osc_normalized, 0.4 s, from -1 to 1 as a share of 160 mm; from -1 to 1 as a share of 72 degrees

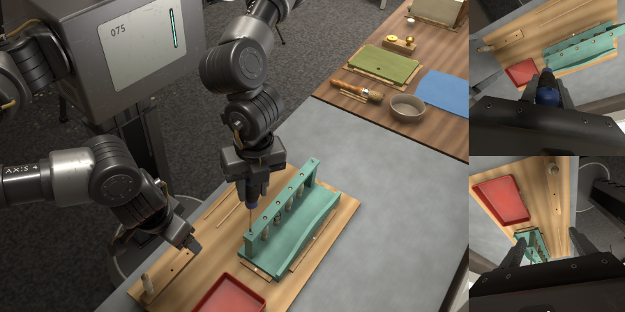R 459 -210 205, -4 31 -95, -99 -13 0, 84. L 527 -68 281, 0 0 -100, 47 88 0, 32. Base. Camera 860 -433 925, -49 47 -74, 71 71 -2

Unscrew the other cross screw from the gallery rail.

[0.000, 0.000, 0.000, 0.000, 0.000, 0.000, -0.54, -0.001, -0.001, 0.056, 0.000, 0.000, -0.375, 1.00, 0.000, 0.000, 0.000]
